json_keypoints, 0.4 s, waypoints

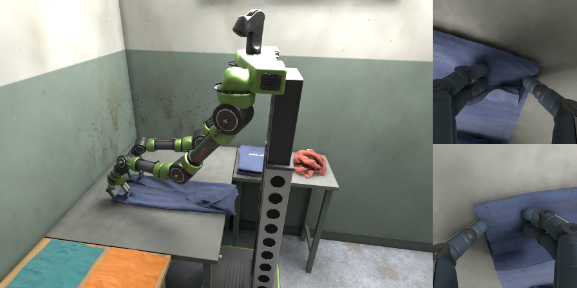R 696 -145 841, 0 0 -100, -99 12 0, 46, tips 0 -32 146, 12 31 147, -12 31 147. L 694 54 841, 0 0 -100, 99 12 0, 46, tips 0 32 146, 12 -31 146, -12 -31 147. Base. Camera 15 1112 1760, 13 -88 -46, -99 -15 2
{"right": {"points": [695.5, -144.9, 960.7, 728.3, -148.7, 840.7, 662.7, -140.6, 840.7], "thumb": [0.0, -31.9, 145.6], "index": [11.5, 31.3, 147.0], "middle": [-11.5, 31.4, 146.6]}, "left": {"points": [693.8, 54.6, 960.7, 726.4, 58.1, 840.7, 661.0, 50.2, 840.7], "thumb": [0.0, 32.3, 145.7], "index": [11.5, -30.8, 146.4], "middle": [-11.5, -30.6, 146.9]}, "base": [0.0, 0.0, 0.000]}

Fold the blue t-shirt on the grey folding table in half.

{"right": {"points": [694.4, -144.6, 957.2, 726.4, -148.3, 837.2, 662.4, -140.5, 837.2], "thumb": [0.0, -29.6, 145.6], "index": [11.5, 28.6, 146.9], "middle": [-11.5, 28.8, 146.5]}, "left": {"points": [693.1, 54.0, 957.5, 724.9, 57.5, 837.5, 661.2, 49.7, 837.5], "thumb": [0.0, 29.9, 145.7], "index": [11.5, -28.3, 146.4], "middle": [-11.5, -28.2, 146.8]}}
